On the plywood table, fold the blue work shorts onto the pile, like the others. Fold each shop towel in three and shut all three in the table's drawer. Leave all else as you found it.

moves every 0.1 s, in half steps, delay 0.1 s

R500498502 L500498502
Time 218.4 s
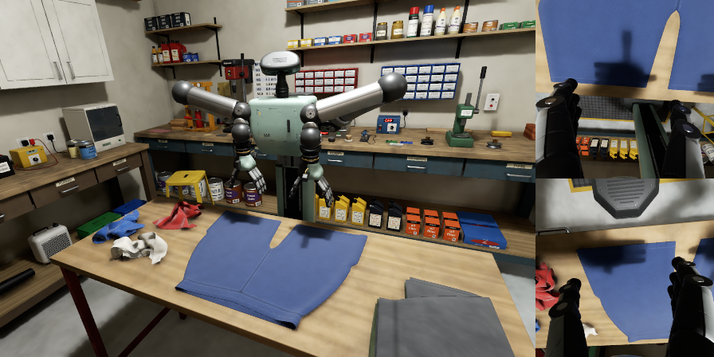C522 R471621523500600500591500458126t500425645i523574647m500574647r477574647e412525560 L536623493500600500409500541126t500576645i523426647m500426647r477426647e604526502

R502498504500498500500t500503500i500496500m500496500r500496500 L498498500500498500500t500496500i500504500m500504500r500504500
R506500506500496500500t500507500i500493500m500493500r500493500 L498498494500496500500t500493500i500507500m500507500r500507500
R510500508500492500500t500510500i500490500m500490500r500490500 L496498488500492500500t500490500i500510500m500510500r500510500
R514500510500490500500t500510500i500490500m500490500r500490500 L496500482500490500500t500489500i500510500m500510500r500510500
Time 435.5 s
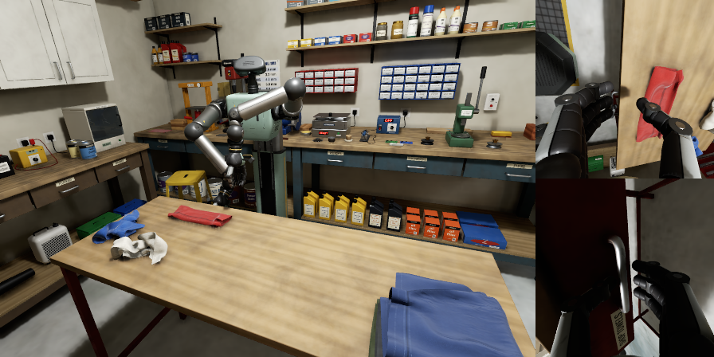C522 R418687571466558426524582552023t500479645i523519646m500520646r477519647e398580624 L457629553492598481460479411034t500526645i523475647m500475647r477475647e529529576

R496502496e494504504
R498502498e494506504
hold
hold
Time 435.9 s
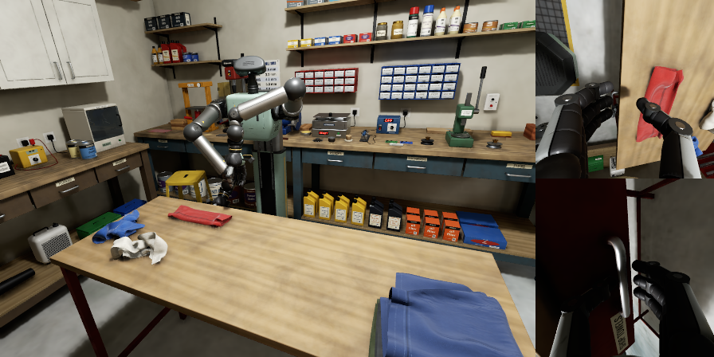C522 R417688570466557426524582552023t500479645i523519646m500520646r477519647e396580624 L457629553492598481460479411034t500526645i523475647m500475647r477475647e529529576

hold
Rt500502500i500497500m500498500r500497500
R500498502498498500500t500504500i500495500m500496500r500495500e494500502
Re492502504
R498500504500500500500t500504500i500495500m500496500r500495500
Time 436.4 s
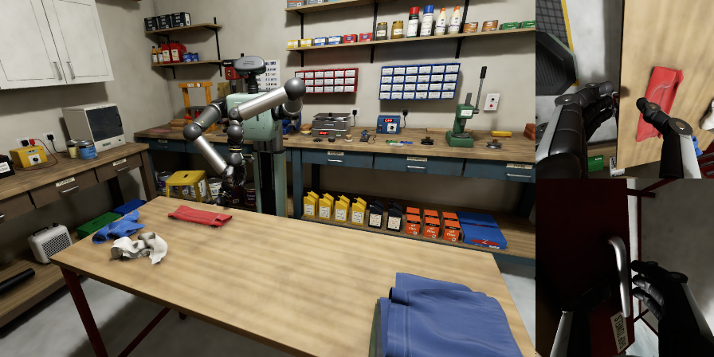C522 R417688569467557425523582552019t500481645i523516646m500518646r477516647e396581625 L457629553492598481460479411034t500526645i523475647m500475647r477475647e529529576

Rt500504500i500495500m500496500r500495500
R500498502t500504500i500495500m500496500r500495500
Rt500504500i500495500m500496500r500495500
Rt500504500i500495500m500496500r500495500
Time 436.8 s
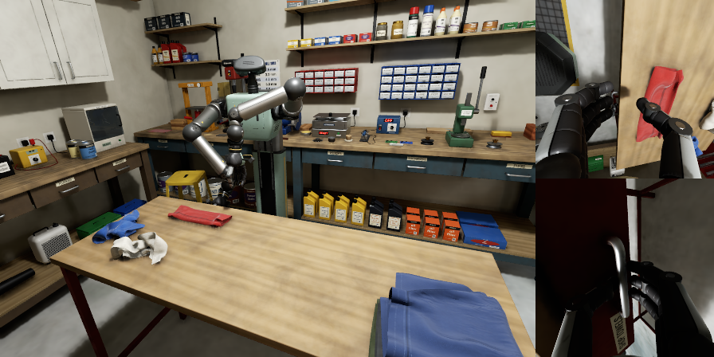C522 R417688570466557425523582552010t500486644i523511647m500513646r477511647e395581625 L457629553492598481460479411034t500526645i523475647m500475647r477475647e529528576

Rt500504500i500495500m500496500r500495500
Rt500499500i500495500m500496500r500495500
Rm500496500
R502498506m500496500
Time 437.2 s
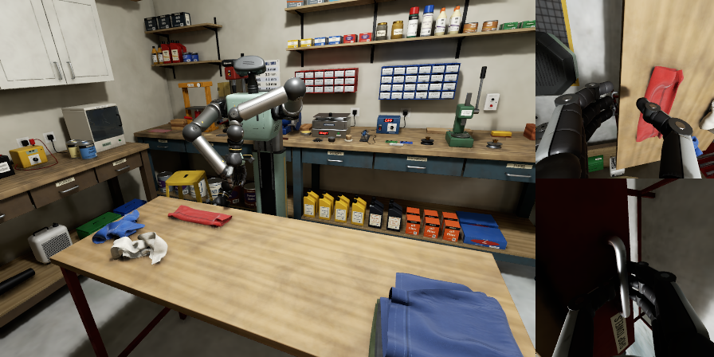C522 R417688570466557425523582552004t500487645i523505647m500509646r477505647e395581625 L457629553492598481460479411034t500526645i523475647m500475647r477475647e529528576

R502498508m500496500
R504498512t500510496i500495497m500497498r500495497
R506498514t500521491i500490495m500492496r500489495
R508498518t500528484i500485492m500489493r500485492
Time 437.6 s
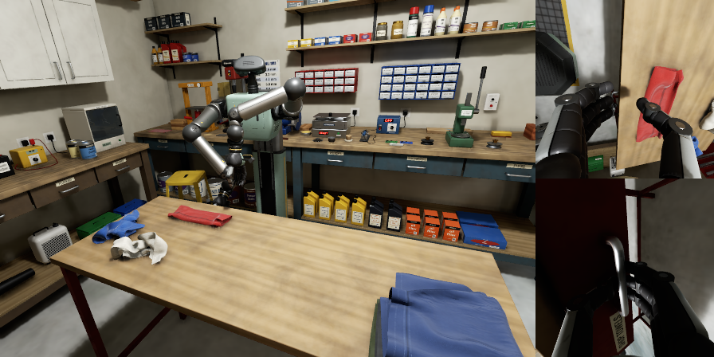C522 R417688570466557425523582552002t500486645i523504646m500505646r477504646e395582625 L457629553492598481460479411034t500526645i523475647m500475647r477475647e529528576

R510498524i500486493m500489494
R515498532t500527485
R517498536m500490495
R517498538
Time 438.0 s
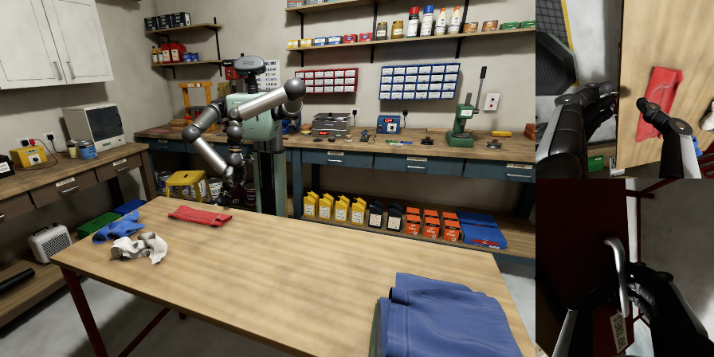C522 R418688572466557425523582552000t500488644i523502646m500504645r477502646e394583626 L457629553492598481460479411034t500526645i523475647m500475647r477475647e530528576

R519498538
R519498540
R519498542
R521498544
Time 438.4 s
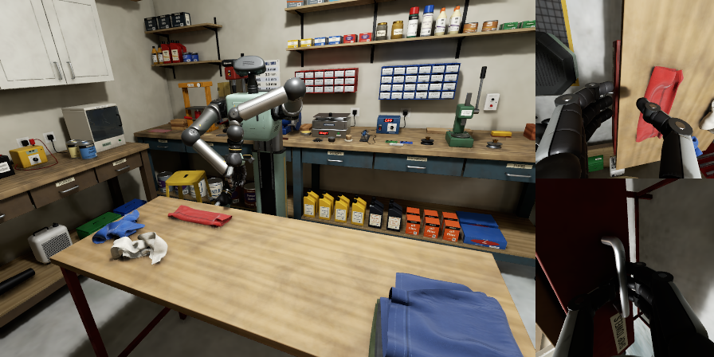C522 R420688578466557425523582552000t500488644i523502646m500504645r477502646e392587628 L457629553492598481460479411034t500526645i523475647m500475647r477475647e530528576

R521498544
R519496542
R519498542
R521498542
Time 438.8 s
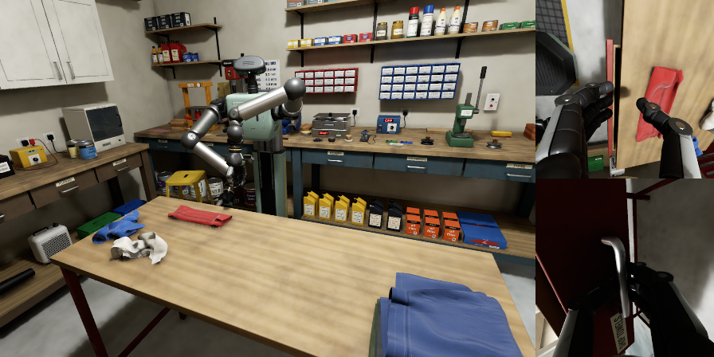C522 R423688583466557425523582552000t500489644i523503646m500504645r477502646e389593631 L457629553492598481460479411034t500526645i523475647m500475647r477475647e530528576

R521496544
R521496544
R519496542
R519496542
